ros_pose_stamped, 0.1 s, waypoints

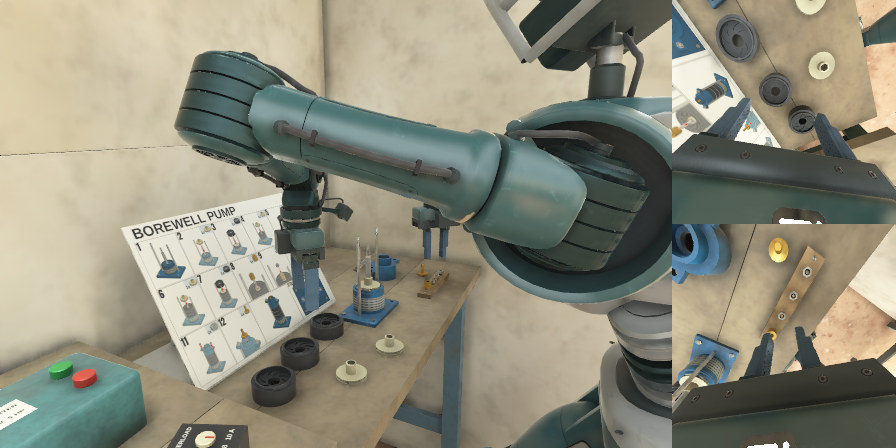R 355 -347 100, 1 -1 -100, -71 -71 0, 31. L 442 99 139, 1 -1 -100, -76 65 -1, 88. Base. Camera 37 639 410, 52 -83 -22, -85 -52 -3
right_pose: {position: {x: 0.3553, y: -0.3469, z: 0.0996}, orientation: {x: 0.923, y: -0.384, z: 0.006, w: 0.005}}
right_gripper: {position: 0.0312}
left_pose: {position: {x: 0.4420, y: 0.0985, z: 0.1390}, orientation: {x: -0.421, y: 0.907, z: -0.004, w: 0.002}}
left_gripper: {position: 0.0883}
base: {forward: 0.0000, left: 0.0000, turn_left: 0.000}

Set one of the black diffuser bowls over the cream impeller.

right_pose: {position: {x: 0.3552, y: -0.3470, z: 0.0996}, orientation: {x: 0.924, y: -0.383, z: 0.004, w: 0.001}}
right_gripper: {position: 0.0322}
left_pose: {position: {x: 0.4412, y: 0.1274, z: 0.1236}, orientation: {x: -0.414, y: 0.910, z: -0.004, w: 0.001}}
base: {forward: -0.0006, left: 0.0000, turn_left: 0.000}
